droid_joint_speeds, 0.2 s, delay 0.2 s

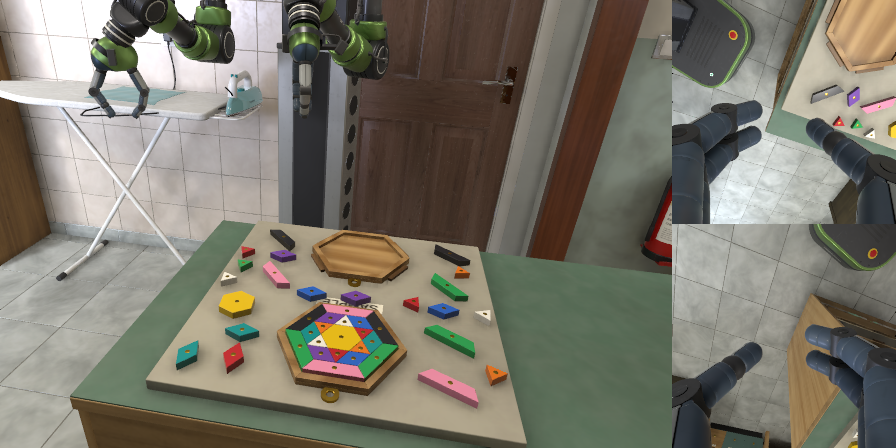R joints -14 4 111 -35 -94 -125, 502 -185 1050, 0 1 -100, -65 76 1, 34, tips 0 -26 145, 12 25 146, -12 25 146. L joints -5 -9 133 -23 -91 -150, 423 226 1102, 0 1 -100, 85 52 1, 35, tips 0 27 146, 12 -25 146, -12 -25 146. Torso joints 794. Base. Camera 1242 657 1307, -82 -35 -45, -41 91 5

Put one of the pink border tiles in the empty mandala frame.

[0.03, -0.02, 0.02, 0.02, 0.01, -0.02, 0.73, 0.000, 0.000, 0.000, 0.000, 0.000, 0.000, 0.000, 0.000, 0.000, -0.05, 0.00, 0.02, -0.03, -0.02, 0.03, 0.72, 0.000, 0.000, 0.000, 0.000, 0.000, 0.000, 0.000, 0.000, 0.000, 0.000, 0.115, 0.228, 0.20]
